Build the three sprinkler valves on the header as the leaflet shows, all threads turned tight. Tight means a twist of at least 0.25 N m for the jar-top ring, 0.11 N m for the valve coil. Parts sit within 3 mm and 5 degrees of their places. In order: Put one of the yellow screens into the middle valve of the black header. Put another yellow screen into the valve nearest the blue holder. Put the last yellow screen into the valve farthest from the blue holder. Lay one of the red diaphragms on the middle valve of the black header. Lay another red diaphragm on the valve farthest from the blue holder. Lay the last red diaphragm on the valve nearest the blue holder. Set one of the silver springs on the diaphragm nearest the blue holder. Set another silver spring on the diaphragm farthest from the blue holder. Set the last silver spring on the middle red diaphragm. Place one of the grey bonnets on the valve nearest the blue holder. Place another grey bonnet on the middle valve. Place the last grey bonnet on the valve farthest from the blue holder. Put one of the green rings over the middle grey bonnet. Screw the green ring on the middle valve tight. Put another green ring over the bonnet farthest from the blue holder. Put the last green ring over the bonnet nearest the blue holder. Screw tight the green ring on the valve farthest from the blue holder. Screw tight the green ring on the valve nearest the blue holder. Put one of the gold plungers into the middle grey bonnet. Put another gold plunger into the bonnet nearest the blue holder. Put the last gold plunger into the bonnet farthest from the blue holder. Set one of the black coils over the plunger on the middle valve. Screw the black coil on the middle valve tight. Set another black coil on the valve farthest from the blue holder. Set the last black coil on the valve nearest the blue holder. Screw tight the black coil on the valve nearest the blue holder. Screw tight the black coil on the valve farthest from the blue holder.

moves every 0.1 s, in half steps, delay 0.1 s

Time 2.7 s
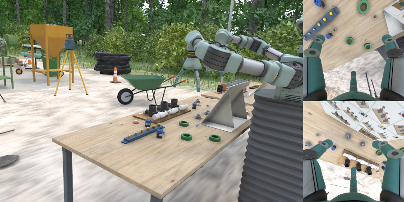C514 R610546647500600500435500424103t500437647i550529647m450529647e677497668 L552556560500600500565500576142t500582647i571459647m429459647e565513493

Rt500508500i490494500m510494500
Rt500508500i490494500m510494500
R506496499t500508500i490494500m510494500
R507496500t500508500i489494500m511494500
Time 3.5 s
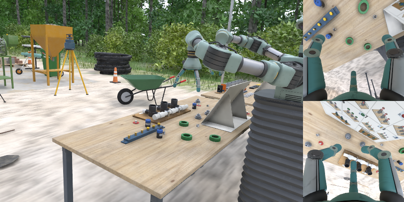C514 R611546647500600500435500424049t500460647i525515647m475515647e678497668 L552556560500600500565500576142t500582647i571459647m429459647e565513493

Rt500513500i496497500m504497500
Rt500512500
Rt500503499i494496498m506496498
Rt500503500i499500500m501500500
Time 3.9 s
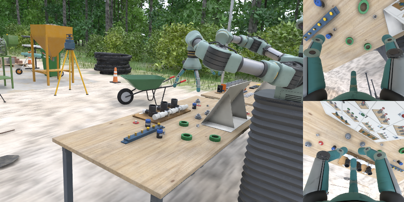C514 R611546647500600500435500424029t500476647i519511647m481511647e678497668 L552556560500600500565500576142t500582647i571459647m429459647e565513493

Rt500502500 B500500497
Rt500503500i502501500m498501500 B499500486
B499500471
B498500456
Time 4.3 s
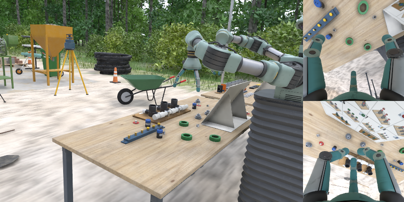C514 R612546648500600500434500425025t500479647i517510647m483510647e680497668 L552556562500600500566500575142t500582647i571459647m429459647e564513494

B498499444
B497499434
B497499427
B497500425
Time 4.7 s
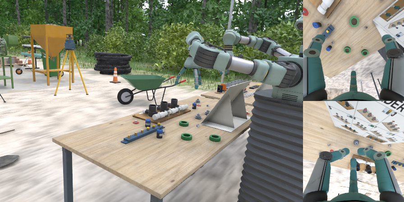C514 R630546659500600500423500436025t500480647i518510646m482510646e699497669 L557556584500600500577500564142t500582647i571459647m429459647e558513515

B497500426
B497500431
B498500438
B498500449
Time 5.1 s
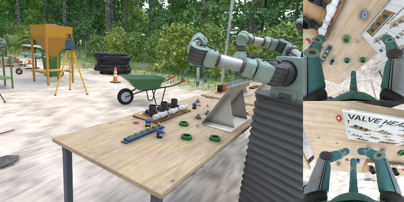C514 R656546670500600500411500454025t500480647i518510646m482510646e726497664 L569556611500600500589500546142t500582647i571459647m429459647e555513544

R502498498 B499499462
B499499478
B500500490
B500501489
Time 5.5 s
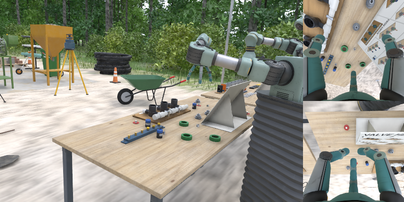C514 R671546673500600500406500465025t500480647i518510646m482510646e740497660 L578556625500600500594500535142t500582647i571459647m429459647e556513560

B501501476
B501502459
B502502446
R508498500500500502500 B502502436
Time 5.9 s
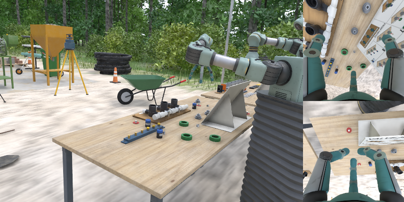C514 R678546674501600500404501471025t500480647i518510646m482510646e746497657 L582556633500600500596500529142t500582647i571459647m429459647e557513569

B503502429
B503503426
B503503426
B502502429
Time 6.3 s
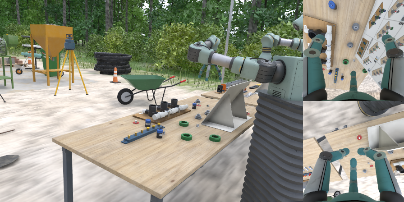C514 R704546677500600500400500490025t500480647i518510646m482510646e767497645 L601556655500600500600500509142t500582647i571459647m429459647e563513598

B502502436
R503498497 B502502446
B502501459
B501501473
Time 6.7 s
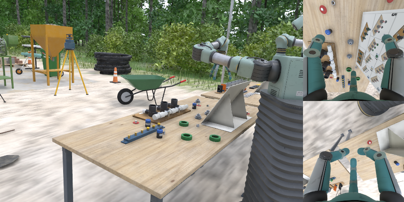C514 R727546674500600500400500509025t500480647i518510646m482510646e783497631 L622556672500600500600500491142t500582647i571459647m429459647e574513622

hold
hold
hold
B500500499 E492500
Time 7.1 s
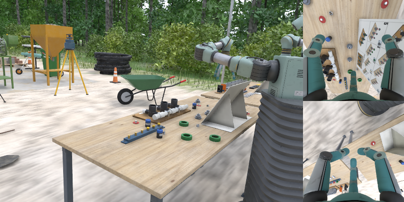C514 R733546672500600500401500514025t500480647i518510646m482510646e786497627 L628556675500600500599500486142t500582647i571459647m429459647e578513628

E469500
E442500
E424500
E429500
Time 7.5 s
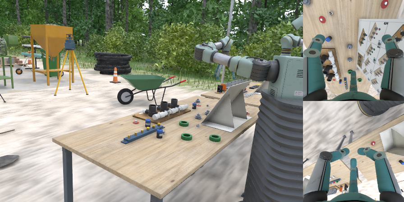C514 R733546672500600500401500514025t500480647i518510646m482510646e787497627 L628556675500600500599500486142t500582647i571459647m429459647e578513629

hold
hold
hold
hold
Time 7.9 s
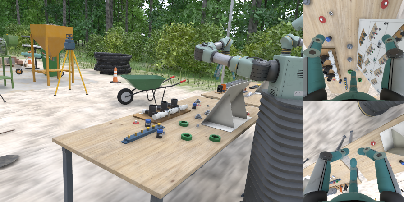C514 R733546672500600500401500514025t500480647i518510646m482510646e786497627 L628556675500600500599500486142t500582647i571459647m429459647e578513628

hold
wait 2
R493510498500494500500 L493502490t500494500i495503500m505503500
R482522498499486501500 L481506479500498500500t500488500i489506500m511506500
R463540498499476501500 L461514460500496500500t500489500i490506500m510506500
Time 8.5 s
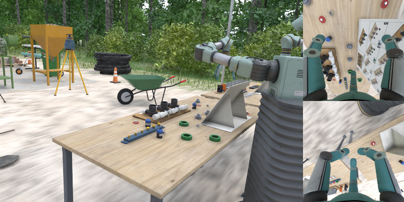C514 R732546672500600500401500514025t500480647i518510646m482510646e786497627 L628556675500600500599500486142t500580647i570460647m431460647e578513628

R446552501499468501500 L443518444500494500500t500491500i491505500m509505500
R426566503499464501500 L422524427500494500500t500494500i490506500m510506500
R411574503497464503500 L407528414500494500500t500495500i490506500m510506500
R399584503498464504500 L395534404500494500500t500495500i491505500m509505500
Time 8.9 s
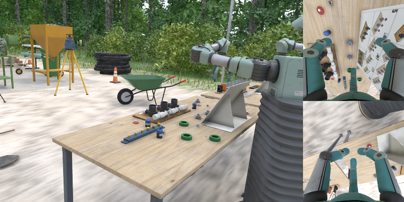C514 R724555673499600499400499497025t500480647i518510646m482510646e781502631 L619559667500600500599500489115t500567647i556468647m444468647e569517619

R392590504498464504500 L390536395500494500500t500493500i490506500m510506500
R391596505500464503500 L386540390499494501500t500492500i490506500m510506500
R392600504500464503500 L386542390499494501500t500492500i490506500m510506500
R402602503500464503500 L384544392499494501500t500491500i490506500m510506500
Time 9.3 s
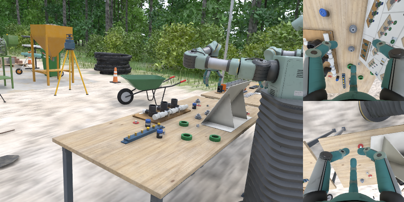C514 R705571674498600497403497475025t500480647i518510646m482510646e766512638 L599566650500600500600500492090t500558647i544475647m456475647e556524597

R414604503498464504500 L384546392500494500500t500491500i489506500m510506500
R432602503498466504500 L384548392500494500500t500492500i489506500m511506500
R450600502500466506500 L386550390500494500500t500489500i489506500m511506500e501540347
R467596500501464504500 L386550390499494501500t500488500i489506500m511506500e512534359
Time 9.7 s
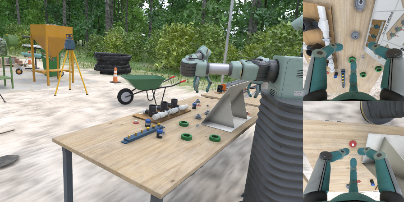C514 R689589675497600495411495455025t500480647i518510646m482510646e751524641 L578575632501600500600499496064t500547647i531482647m468482647e551533569

R480590499501464504500 L386550390500494503500t500487500i493504500m507504500e521528369
R489578500500470503500 L384550392500494503500t500487499i495503499m505503499e526516378
R493564498500476503500 L384552392500494503500t500487499i496502499m504502499e532514387
R499542499500486503500 L381550392500492500500t500498499i495503498m505503498e532512405
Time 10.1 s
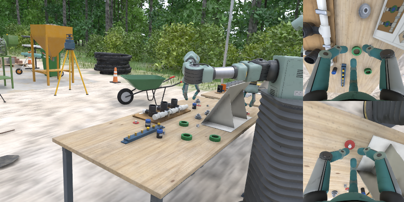C514 R684606676496600494423493437025t500480647i518510646m482510646e745535641 L558584613500600500600500499038t500532647i521488647m478487647e554538544

R500520497 L381548392t500496498i490506496m510506496e532512422
L383548390500494500500t500498500i501500500m499500500e528508436
R503500497 L387546392499494501500t500495499i497502499m503502499e523508451
L397542402500494503500t500491498i493504497m507504497e515508470
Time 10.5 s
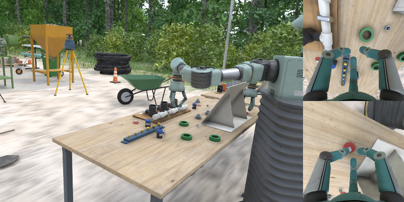C514 R684612676496600493427492432025t500480647i518510646m482510646e744539641 L537593595501600500600499503023t500525645i515492644m485492644e559540528

L409540415500494503500t500500501i503498502m497498502e511500479
L428536433500494503500t500499500i499501500m501501500e505492490
L446534447500492503500t500502502i507496503m494496503e500500500
L463528463t500501501
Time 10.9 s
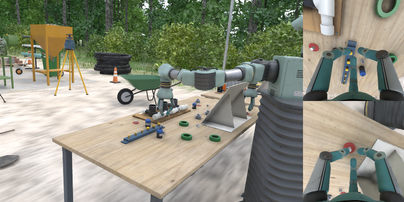C514 R684612676496600493427492432025t500480647i518510646m482510646e744539641 L519601580501600500600499507021t500521645i515492645m485492645e562540523

L477524475500494500500
L488520487500494500500
L495514494
L500508497
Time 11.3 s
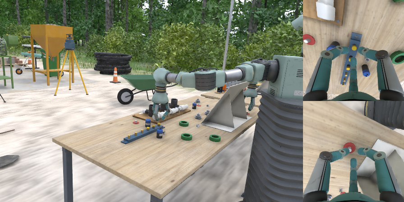C514 R684612676496600493427492432025t500480647i518510646m482510646e744539641 L514606574500600500599499511027t500522646i519489647m482489647e562541523

hold
hold
hold
hold
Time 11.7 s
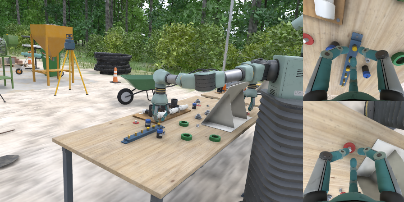C514 R684612676496600493427492432025t500480647i518510646m482510646e744539641 L514608574500600500599500512027t500522646i519489647m482489647e562542523

hold
L503496497
L503494497
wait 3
R503506503501500499500 L504506499
R505516509503500497500 L506516500
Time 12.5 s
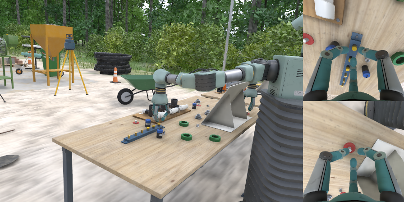C514 R684612676496600493427492432025t500480647i518510646m482510646e744539641 L514607574500600500599500512027t500522646i519489647m482489647e562542523

R507526510504500496500 L507526499
R507528507506500497500t500504500i497498500m503498500 L504528499t500496500i496502500m503502500
R504524504t500505500i492495500m508495500 L504522499m504503500
R503516500t500505500i496498500m504498500 L503516497t500495500i495503500m504503500
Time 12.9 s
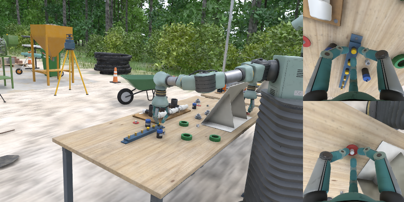C514 R684616678497600495427495432023t500481647i517510646m483510646e743541641 L515612574500600500599500512026t500521646i518489647m482489647e562544523

R501508499t500505500i496498500m504498500 Lt500496500i495503500m505503500
Rt500505500i497498500m503498500 Lt500496500
Rt500502499i496498499m504498499 Lt500497499i496502498m505503498
Rt500506497i490495495m510495495 L501496499t500493496i490506494m510506494
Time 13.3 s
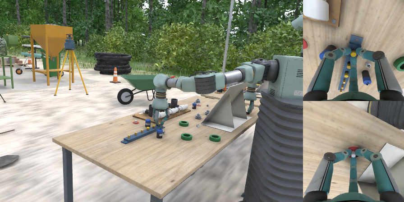C514 R684618678497600496427496432011t500487647i512506647m488507647e742543640 L515614574500600500599500512014t500515646i513493647m487493647e563545523

R503490497t500510494i485492491m515492491 L501488499t500489494i485509491m515508491
R503476497t500511494i485491490m516491490 L501476499t500489494m515508491e499496501
R503454497 L503458497t500489495
R502434496 L503446500
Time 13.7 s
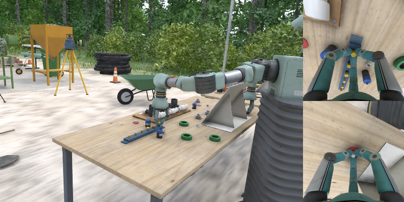C514 R685617678497600496427496432007t500489645i510505646m490506646e743542641 L515613574500600500599500512010t500514645i511494646m489494646e563545523

R500412497501500499500i486493491 L504440507
R501396499 L506442521
R501382499 L508446544e482480530
R503372497501500499500 L510452564
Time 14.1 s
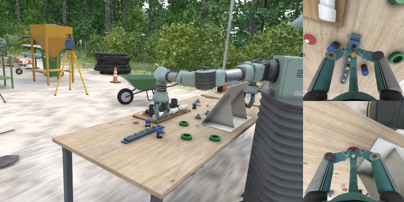C514 R684604678498600497427496432007t500489645i510505646m490505646e744533641 L515603576500600500599500512010t500513646i511494646m489494646e562539523

R502364496 L513456588
R502362496501500499500 L517458604
R502364496501500499500 L520462620e464486593
R502368496501500499500 L522466627e466492602
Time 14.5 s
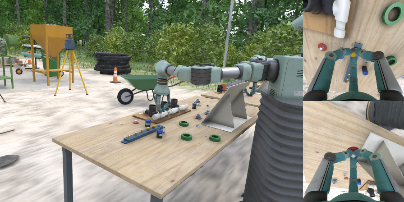C514 R685581678499600498427498432007t500489645i510505646m490505646e745518641 L517596590500600500599500512010t500513646i511494646m489494646e557536532

R502378496501500499500 L521468633e470492609
R502388496501500499500 L521472633e475492615
R502406496501500499500 L521474633e481490621
R502424496 L521476633501500501500
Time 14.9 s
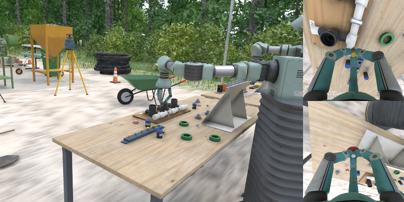C514 R684560678499600499426499432007t500489645i510505646m490505646e743504637 L520591613500600500599500512010t500513646i511494646m489494646e552534549

R503452497501500499500 L520480625
R503474497 L521482617
L517486598
L514488580
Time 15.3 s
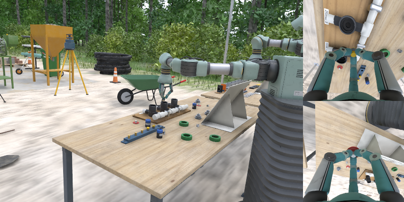C514 R684550678500600500426500432007t500489645i510505646m490505646e741497635 L524588635500600500599500512010t500513646i511494646m489494646e551532570

L510490556
L508490536
hold
hold
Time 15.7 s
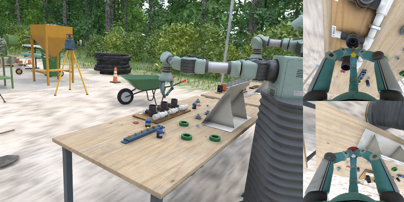C514 R684550678500600500426500432007t500489645i510505646m490505646e741497635 L526587648500600500599500512010t500513646i511494646m489494646e552530581

L501496499
hold
hold
hold
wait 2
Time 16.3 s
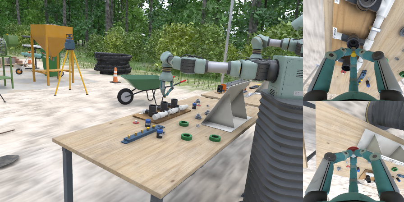C514 R684550678500600500426500432007t500489645i510505646m490505646e741497635 L526586649500600500599500512010t500513646i511494646m489494646e552530582

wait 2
L503506497
Rm515491490 L501516499
L500530497
L500540497
L502540496
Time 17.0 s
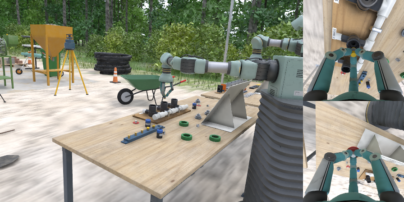C514 R684550678500600500426500432007t500489645i510505646m490505646e741497635 L526589649500600500599500512010t500513646i511494646m489494646e552530582

L503536497
L503526497
L503518497
L503512497
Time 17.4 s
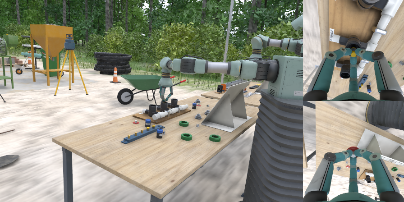C514 R684550678500600500426500432007t500489645i510505646m490505646e741497635 L526596649500600500599500512010t500513646i511494646m489494646e552531582

L501506499
L501502499
hold
hold
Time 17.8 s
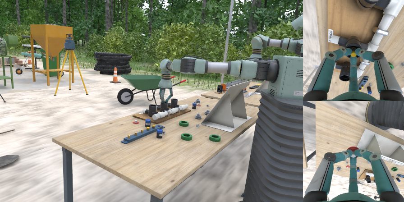C514 R684550678500600500426500432007t500489645i510505646m490505646e741497635 L526599649500600500599500512010t500513646i511494646m489494646e552531583

L503496497
hold
Lt500491496i490507494m510507494
Lt500497498i496502498m504502498
Lt500500499i499500500m501500500
Lt500499500i499500500m501500500
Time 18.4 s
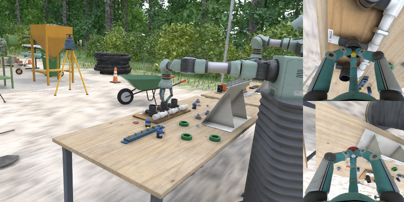C514 R684550678500600500426500432007t500489645i510505646m490505646e741497635 L526599649500600500599500512011t500514646i512493646m489494646e552531583

Lt500501500i500500499m500500499
Lt500501500i501499499m499499499
Lt500506500i505497500m494497500
Ri487492492m515491490 L503494497t500508500i507496500m493496500
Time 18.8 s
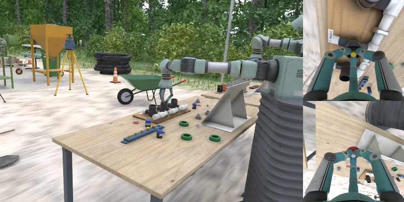C514 R684550678500600500426500432007t500489645i510505646m490505646e741497635 L526599649500600500599500512014t500515646i513492646m488493646e552531583

Lt500509501i507496501m492495501
Lt500508502i507496501m493496501
L503498497t500508503m494496502
L503496497t500503501i499500500m500500501
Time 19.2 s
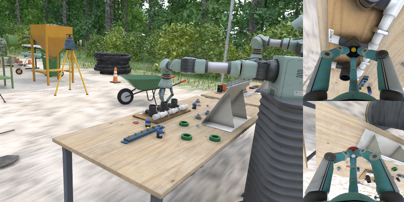C514 R684550678500600500426500432007t500489645i510505646m490505646e741497635 L526598649500600501599500512025t500520645i518489645m482490645e552531583

L503494497t500495498i492505497m507504497
L502488496t500487495i485509494m513508494
L502480496t500488495i486508493m514508493
L501474486500498500500t500493498i491505496m509505496
